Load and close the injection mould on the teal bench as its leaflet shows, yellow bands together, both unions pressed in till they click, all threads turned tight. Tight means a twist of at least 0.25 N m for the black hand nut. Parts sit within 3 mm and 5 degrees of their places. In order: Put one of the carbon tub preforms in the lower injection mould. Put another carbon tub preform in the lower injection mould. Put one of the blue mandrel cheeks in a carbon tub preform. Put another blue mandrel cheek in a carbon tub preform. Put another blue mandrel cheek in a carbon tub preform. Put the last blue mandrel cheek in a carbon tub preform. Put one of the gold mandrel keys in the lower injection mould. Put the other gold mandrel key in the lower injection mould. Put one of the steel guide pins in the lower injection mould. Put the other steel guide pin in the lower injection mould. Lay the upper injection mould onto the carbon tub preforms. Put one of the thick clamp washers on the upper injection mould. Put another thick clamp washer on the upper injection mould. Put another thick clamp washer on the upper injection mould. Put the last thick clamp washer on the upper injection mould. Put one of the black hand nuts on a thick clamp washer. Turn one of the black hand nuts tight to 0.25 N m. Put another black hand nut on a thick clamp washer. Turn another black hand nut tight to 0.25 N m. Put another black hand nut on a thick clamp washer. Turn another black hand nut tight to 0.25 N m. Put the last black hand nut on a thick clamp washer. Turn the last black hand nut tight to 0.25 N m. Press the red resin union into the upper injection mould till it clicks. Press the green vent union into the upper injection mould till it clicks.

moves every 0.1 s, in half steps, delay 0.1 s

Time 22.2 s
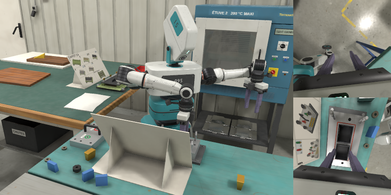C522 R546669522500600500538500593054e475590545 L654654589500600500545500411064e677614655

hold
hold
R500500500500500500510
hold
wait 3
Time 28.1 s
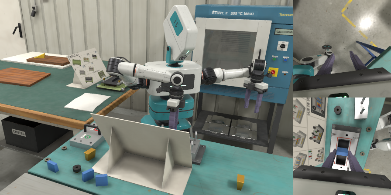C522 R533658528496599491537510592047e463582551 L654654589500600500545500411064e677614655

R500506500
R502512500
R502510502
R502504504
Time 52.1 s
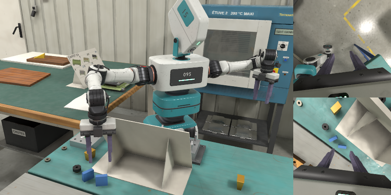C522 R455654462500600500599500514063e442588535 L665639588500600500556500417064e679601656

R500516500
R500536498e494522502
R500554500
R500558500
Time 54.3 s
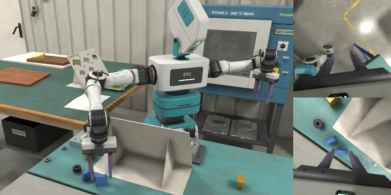C522 R455674462500600499599500514049e440596535 L665639588500600500556500417064e679601655

hold
hold
R500492500
R500476500
R500454500
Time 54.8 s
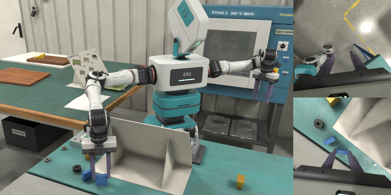C522 R455673462500600499599500514047e440596535 L665639588500600500556500417064e679601655

R500432500
R500414500
R502400500
R500392500502498500500e518458497
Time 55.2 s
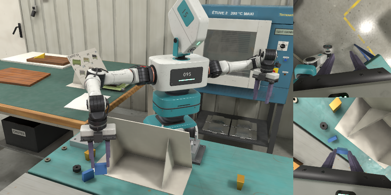C522 R455657462500600499599500514047e440592536 L665639588500600500556500417064e679601655

R500388500502494500500
R502388502500492500500
R502388502498488502500
R504390506498484502500
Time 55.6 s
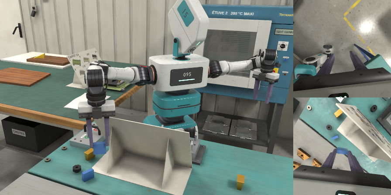C522 R455633462500600499598500518047e444583535 L665639588500600500556500417064e679601655

R511392513500482502500
R521398525500480502500
R536408540498478502500
R549428556498478502500e485468529
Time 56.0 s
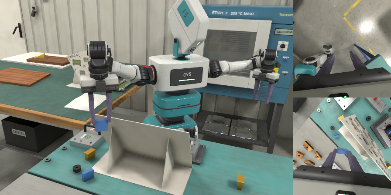C522 R459610466499600498595501533047e450574535 L665639588500600500556500417064e679601655

R561454571500476502500e472476539
R568484577500474500500e462492538
R574510580500474500500e462510530
R574528578500474500500e467518520
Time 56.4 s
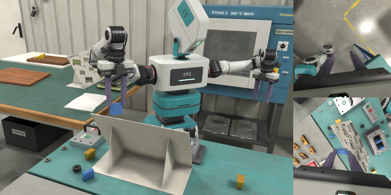C522 R472602481498600495587504550047e444569542 L665639588500600500556500417064e679601655

R574540574500474500500e473520515
R573548572500474500500e480518509
R573554570502474500500e486516505
R573558568502474500500
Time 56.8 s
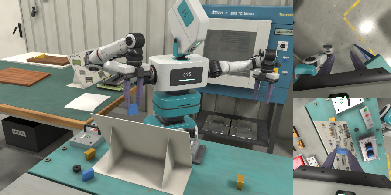C522 R488610497497600493575507566047e438573546 L665639588500600500556500417064e679601655

R571560566500474500500
R569562565500474500500
R569564565500476502500
R569566565502476502500e521488485
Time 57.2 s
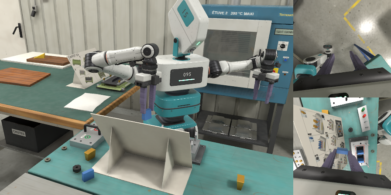C522 R503623511496600491561509579047e438575545 L665639588500600500556500417064e679601655

R569566563502478500500
R567570561500480500500
R563576557500480500500
R554580551502482500500
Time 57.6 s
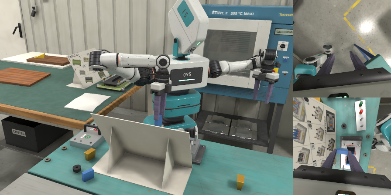C522 R517638524495599490547511588047e444572541 L665639588500600500556500417064e679601655

R542584540502486500500e544496468
R529576527502490498500
R515558513500494498500
R506536504500496498500
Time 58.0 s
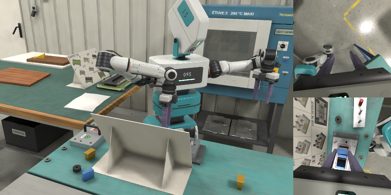C522 R525654531496599490538511592047e454571534 L665639588500600500556500417064e679601655

R502516502
hold
hold
R502502500500502500500
R502506498
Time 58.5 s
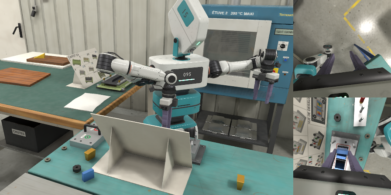C522 R525658532496599490536511592047e455573532 L665639588500600500556500417064e679601655

R502508498500502500500
R502506500
R500504502
R500502504
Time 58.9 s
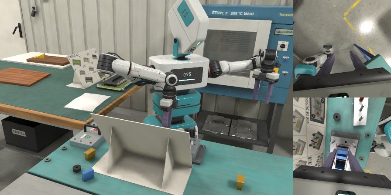C522 R526659531496599490538511592047e456573532 L665639588500600500556500417064e679601655

R502504502
R500508500502500498500
R498512496512500495500
R496514494518500493500
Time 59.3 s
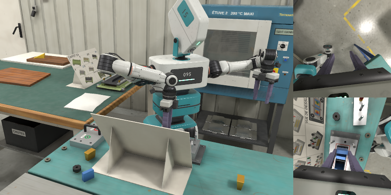C522 R526660532497599490538511592047e456574531 L665639588500600500556500417064e679601655

R496520496514500495500
R498524500
R500524500
R500520500
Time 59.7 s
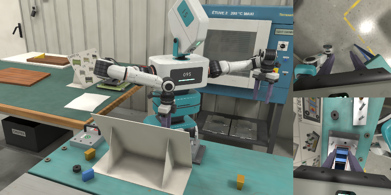C522 R525665531500600500538500593047e452579531 L665639588500600500556500417064e679601655

hold
R498502500
hold
hold
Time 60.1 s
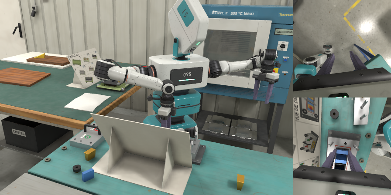C522 R525667531500600500538500593047e452580531 L665639588500600500556500417064e679601655

R500502500500500500516
hold
hold
hold
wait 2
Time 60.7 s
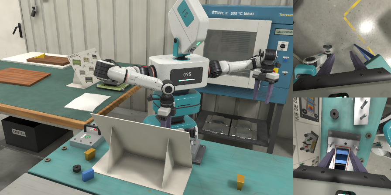C522 R525667531501600500538500593063e452580531 L665639588500600500556500417064e679601655

R500490500
R498476500
R490464494
R477456483500502500500e473490525
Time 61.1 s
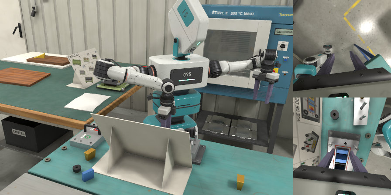C522 R525665531500600499538500593063e451579531 L665639588500600500556500417064e679601655

R467454476500504500500
R461456474500504500500
R454454468500506502500
R442446459500508502500
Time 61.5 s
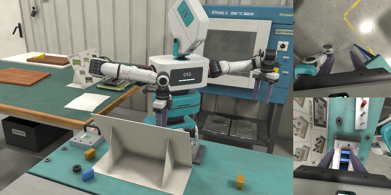C522 R518655527501600499540500592063e444579537 L665639588500600500556500417064e679601655

R434438453500508502500
R430434453500508500500
R428434450500510502500e473508529
R428436450500512502500e481502523
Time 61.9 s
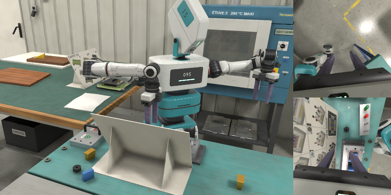C522 R505642517501600499545500589063e434583545 L665639588500600500556500417064e679601655

R428436448500512502500e487500515
R426436448500512502500e494496510
R427438446500512504500
R427438446500512504500
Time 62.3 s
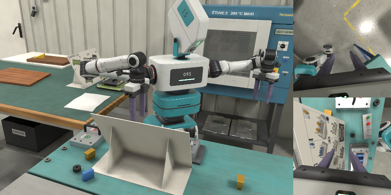C522 R489628506502600500553499585063e431584549 L665639588500600500556500417064e679601655

R429444446500512502500
R434452449498512502500
R434458451498510504500e512474499
R433462447498510504500e518462499
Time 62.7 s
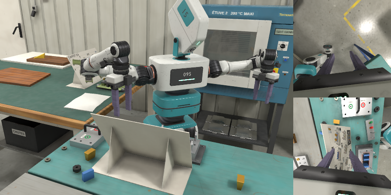C522 R473616495502600500560499580063e432582549 L665639588500600500556500417064e679601656

R427468440498512502500e522466493
R419480434498512502500e527474483
R417504432500512504500e529484473
R425530432498510504500e525496471
